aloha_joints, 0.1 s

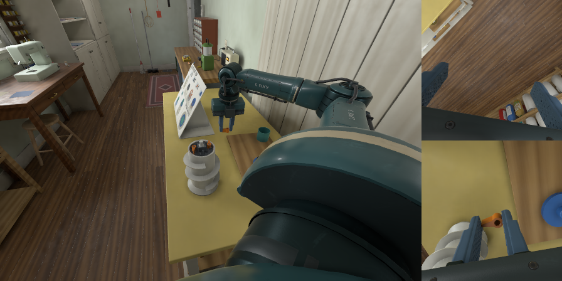R joints 54 86 -52 94 -96 89 50, 399 -531 971, 6 -5 -100, -67 -74 0, 27. L joints 156 8 -130 64 -24 105 -140, 408 81 1344, 0 0 -100, 0 100 0, 110. Torso joints 403. Base. Head -50 38. Camera 85 -66 1344, 51 -60 -62, -76 -64 0
[2.731, 0.143, -2.265, 1.117, -0.416, 1.833, -2.442, 1.00, 0.940, 1.503, -0.902, 1.643, -1.668, 1.561, 0.865, 0.25, 0.403, 0.000, 0.000, 0.000, -0.870, 0.663]

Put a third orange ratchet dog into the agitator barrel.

[2.731, 0.143, -2.265, 1.117, -0.416, 1.832, -2.442, 1.00, 1.007, 1.440, -0.847, 1.760, -1.671, 1.708, 1.058, 0.20, 0.403, 0.000, 0.000, 0.000, -0.868, 0.663]
